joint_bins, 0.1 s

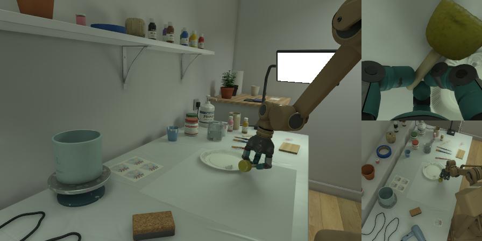R joints -14 54 141 10 89 -25, 615 184 40, -3 18 -98, 78 62 9, 12, tips 0 -20 109, 12 7 111, -13 7 109. Torso joints 57. Camera -225 410 410, 97 8 -24, 10 -99 4

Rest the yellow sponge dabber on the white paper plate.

128 126 127 128 128 128 0 128 128 128 128 128 128 128 128 128 128
